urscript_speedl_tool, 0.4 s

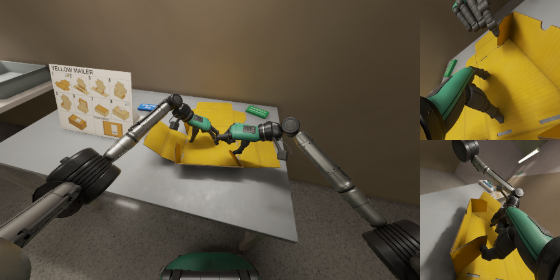R 60 407 342, -46 88 10, -86 -47 17, 42, tips 15 8 119, 15 86 119, 6 44 74, -10 40 66, -22 39 60. L -29 475 445, 3 100 2, -100 3 0, 96, tips 15 12 123, 24 -106 124, 6 -106 125, -10 -40 66, -21 -39 59. Base. Head 0 38. Camera 1270, 0 73 69, 100 0 0

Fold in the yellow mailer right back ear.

speedl(in_tool([-0.129, -0.075, -0.129, 0.24, -0.06, 0.18]), a=5) # right
rq_move(183) # right
set_thumb([0.001, 0.027, -0.024]) # right
set_index([0.001, -0.022, -0.016]) # right
set_middle([0.000, 0.000, 0.000]) # right
set_ring([0.000, 0.000, 0.000]) # right
set_little([0.000, 0.000, 0.000]) # right
speedl(in_tool([0.000, 0.000, 0.000, 0.00, 0.00, 0.00]), a=5) # left
rq_move(0) # left
set_thumb([-0.001, 0.010, -0.005]) # left
set_index([0.000, 0.000, 0.000]) # left
set_middle([0.000, 0.000, 0.000]) # left
set_ring([0.000, 0.000, 0.000]) # left
set_little([0.000, 0.000, 0.000]) # left
set_base([0.000, 0.000, 0.000])
set_head([0.00, 0.00])
